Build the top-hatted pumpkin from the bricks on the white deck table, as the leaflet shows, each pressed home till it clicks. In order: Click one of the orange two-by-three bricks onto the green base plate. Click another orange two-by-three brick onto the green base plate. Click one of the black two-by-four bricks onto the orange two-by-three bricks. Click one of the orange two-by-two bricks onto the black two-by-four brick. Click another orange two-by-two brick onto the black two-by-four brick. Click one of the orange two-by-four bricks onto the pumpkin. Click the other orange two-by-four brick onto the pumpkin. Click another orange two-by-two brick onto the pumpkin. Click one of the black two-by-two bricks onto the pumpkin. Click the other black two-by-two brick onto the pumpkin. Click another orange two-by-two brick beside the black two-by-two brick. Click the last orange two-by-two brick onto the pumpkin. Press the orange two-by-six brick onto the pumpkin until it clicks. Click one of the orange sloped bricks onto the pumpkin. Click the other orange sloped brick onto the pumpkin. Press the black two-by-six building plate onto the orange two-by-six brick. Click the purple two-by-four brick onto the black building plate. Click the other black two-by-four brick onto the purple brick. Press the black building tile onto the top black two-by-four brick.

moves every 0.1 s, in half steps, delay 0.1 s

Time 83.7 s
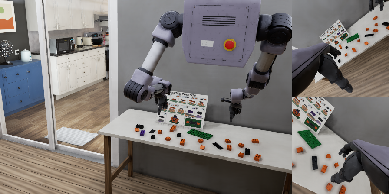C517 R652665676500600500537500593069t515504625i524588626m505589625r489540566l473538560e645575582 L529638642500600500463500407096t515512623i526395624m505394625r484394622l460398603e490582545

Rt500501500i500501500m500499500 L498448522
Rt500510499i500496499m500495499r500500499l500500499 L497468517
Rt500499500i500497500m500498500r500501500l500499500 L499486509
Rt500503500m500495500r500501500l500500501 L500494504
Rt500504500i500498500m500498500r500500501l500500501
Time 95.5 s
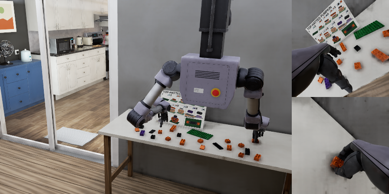C517 R716725715500600500524500597026t515527624i522567625m505568625r489540563l473538558e668652628 L538693713500600500463500407096t515512623i526395624m505394625r484394622l460398603e491646619

R499480490500510500500r500500497l500500498
R498468473500522500500t505532487r500500497l500500498
R497458454500538500500
R498458433499552502500r500501497l500501498
R497462424499558502500
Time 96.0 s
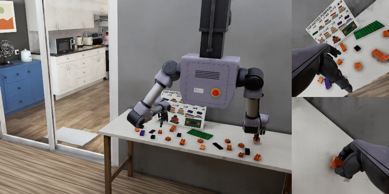C517 R716718710500600501540499592025t515527624i522567625m505567625r489540559l473538554e663657620 L539693713500600500463500407096t515512623i526395624m505394625r484394622l460398603e491646619

R497468426500554500500
R497474438500546500500r500501499l500501498
R498484457500532500500
R500492477500518500500
R502496489498508499500
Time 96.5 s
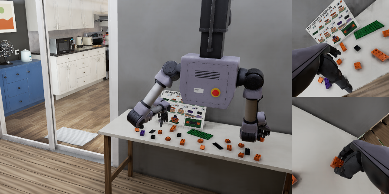C517 R715710692500600501575499566025t515527624i522567625m505567625r488542556l472539552e655662606 L538693713500600500463500407096t515512623i526395624m505394625r484394622l460398603e491646619

hold
hold
hold
B500502501
B500509503
R497500501 B502520506
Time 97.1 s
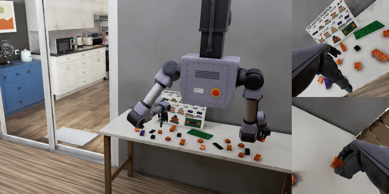C517 R715709691500600501577499563025t515527624i522567625m505567625r488542556l472539551e654662605 L538693713500600500463500407096t515512623i526395624m505394625r484394622l460398603e490646619

B503531510
B504541513
B504549515
B505557517
B505562519
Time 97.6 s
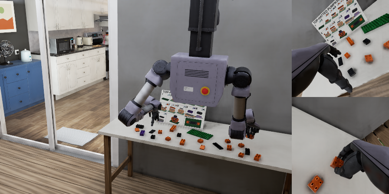C517 R696709704500600501575499566025t515527624i522567625m505567625r488542556l472539551e638662616 L519693719500600500467500406096t515512623i526395624m505394625r484394622l460398603e474646623

B505566521
B506568522
B506568522
B506567521
B505562519
